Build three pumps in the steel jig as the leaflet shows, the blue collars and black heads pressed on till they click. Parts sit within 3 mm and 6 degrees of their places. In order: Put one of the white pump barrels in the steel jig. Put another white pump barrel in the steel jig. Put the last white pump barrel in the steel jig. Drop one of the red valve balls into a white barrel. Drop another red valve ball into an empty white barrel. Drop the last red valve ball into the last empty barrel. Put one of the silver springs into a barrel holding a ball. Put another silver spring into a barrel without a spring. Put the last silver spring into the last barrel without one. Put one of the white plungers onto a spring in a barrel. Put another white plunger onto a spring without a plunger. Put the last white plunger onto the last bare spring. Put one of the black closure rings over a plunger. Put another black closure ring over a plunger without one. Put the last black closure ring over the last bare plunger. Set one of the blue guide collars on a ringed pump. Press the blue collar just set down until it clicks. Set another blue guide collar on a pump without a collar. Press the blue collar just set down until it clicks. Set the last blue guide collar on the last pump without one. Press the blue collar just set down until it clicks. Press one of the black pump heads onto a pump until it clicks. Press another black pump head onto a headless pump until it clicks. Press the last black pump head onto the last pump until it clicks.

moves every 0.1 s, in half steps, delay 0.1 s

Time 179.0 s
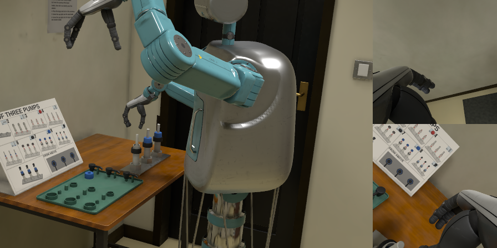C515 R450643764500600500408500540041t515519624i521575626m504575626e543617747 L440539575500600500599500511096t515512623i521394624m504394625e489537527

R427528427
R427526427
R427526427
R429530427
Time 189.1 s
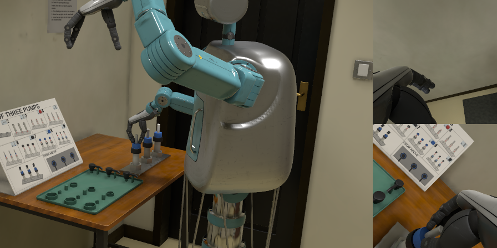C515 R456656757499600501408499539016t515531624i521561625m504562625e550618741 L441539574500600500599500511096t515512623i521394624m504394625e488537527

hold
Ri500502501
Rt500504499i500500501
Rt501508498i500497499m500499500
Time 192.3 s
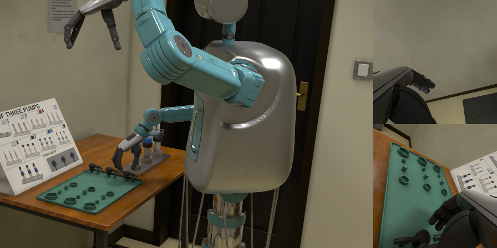C515 R451675725500600500411500455035t515522624i521572626m504572625e540612753 L440539575500600500599500511096t515512623i521394624m504394625e488537527

R502524500
R502522500500502500500
hold
R500504500
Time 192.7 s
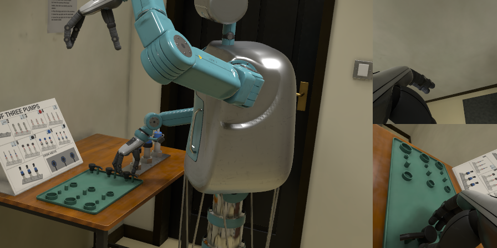C515 R451679725500600500410500456035t515522624i521572626m504572625e540614751 L440539575500600500599500511096t515512623i521394624m504394625e488537527

hold
Rt500505500i500494500m500495500
hold
Rt500505500i500494500
Rt500504500i500494500m500495500
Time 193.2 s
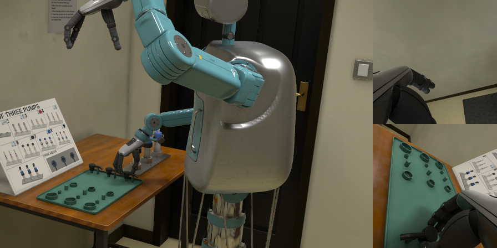C515 R451679725500600500410500456027t515526624i521567626m504568625e540614751 L440539575500600500599500511096t515512623i521394624m504394625e488537527

Rt500504500i500499500
Rt500499500m500495500
Rt499500500i500497499m501500500
Rt501512497i499489497m500497499
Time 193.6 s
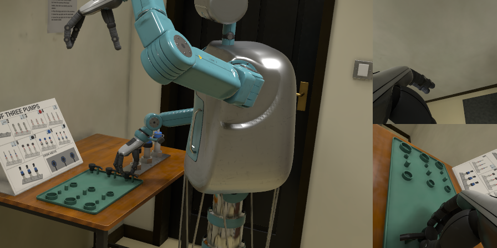C515 R451679725500600500410500456023t515527624i521566626m504564626e540614751 L440539575500600500599500511096t515512623i521394624m504394625e488537527

Rt502522493i499483495m500494497
Rt502523493i499483495m500492497
R500490500t502522493i499483494
R500474500i499482494
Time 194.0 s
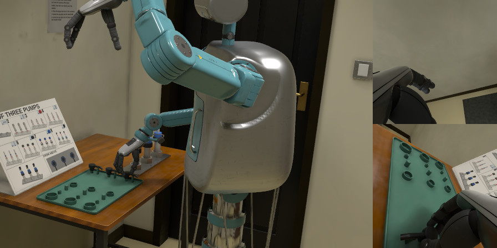C515 R451679725500600500410500456019t515529624i521564626m504563625e540614751 L440539575500600500599500511096t515512623i521394624m504394625e488537527

R500448502t502523492
R502424502
R504406511t503524491i499482493m501493497
R508400524t503526491i499480493m501492497e510458533
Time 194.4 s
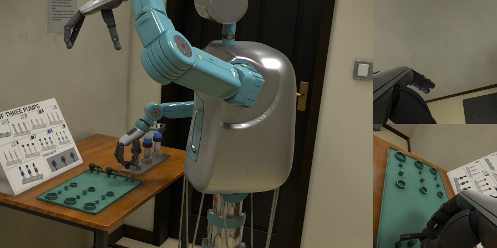C515 R451669725500600500410500456019t515529624i521563626m504563625e541610754 L440539575500600500599500511096t515512623i521394624m504394625e488537527

R514406542t503529488i499478491m501491496e517454530
R521418559t503530488i499477491m500490496e528452526
R525434578e533456517
R529452591
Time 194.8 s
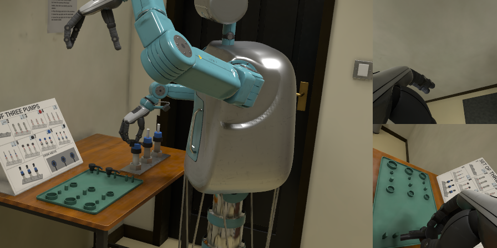C515 R455647735500600500410500456019t515529624i520563626m504563625e545601761 L440539575500600500599500511096t515512623i521394624m504394625e488537527

R531468600
R533480602
R533484604
R533484604
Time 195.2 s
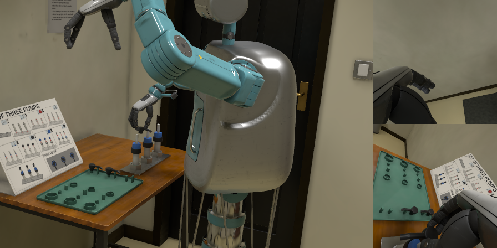C515 R462640757500600500410500456019t515529624i520563626m503563625e552595761 L440539575500600500599500511096t515512623i521394624m504394625e489537527

R533484602
R533484602
R533486604
R533488604
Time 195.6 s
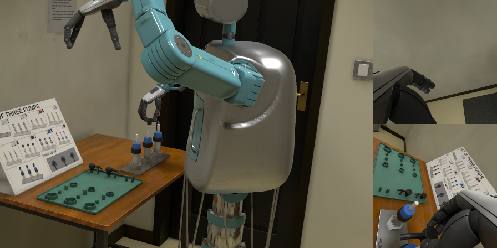C515 R469637779500600500410499456019t515529624i520563626m503563625e553593762 L441539575500600500599500511096t515512623i521394624m504394625e489537527

R531498600
R529512591
R521522571
R512530543
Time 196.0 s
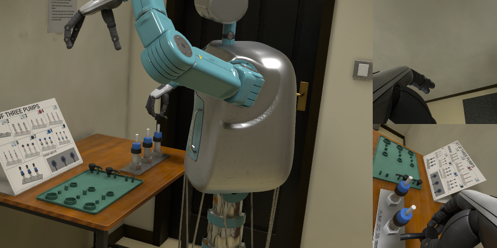C515 R475638799499600499410499456019t515529624i520563626m503563625e548591765 L441539575500600500599500511096t515512623i521394624m504394625e489537527

R505526517
R501514504
hold
hold
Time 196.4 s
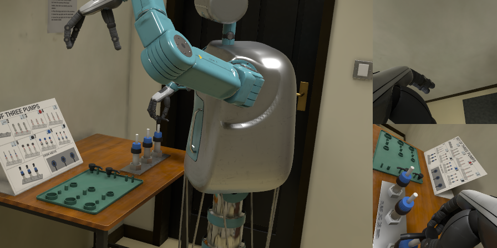C515 R477642803500600500410500456019t515529624i520563626m503563625e545591766 L440539575500600500599500511096t515512623i521394624m504394625e489537527

hold
R500502500500496500500
R500504500500494500500
R498506498500494500500
R498508498500494500500
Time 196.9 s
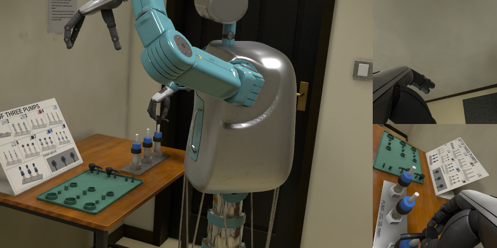C515 R477642803500600500411500454019t515529624i520563626m503563625e544591766 L440539575500600500599500511096t515512623i521394624m504394625e489537527

R500512500
R500516500
R500520500
R502526500e498502500
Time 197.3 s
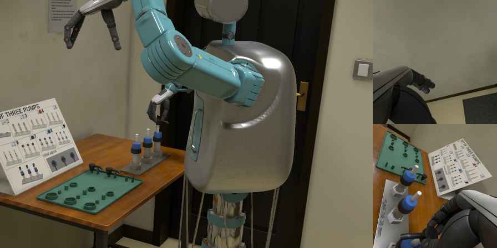C515 R476644803500600500413500452019t515529624i520563626m503563625e543591766 L441539575500600500599500511096t515512623i521394624m504394625e489537527

R502528500
R504532501
R502528500
hold
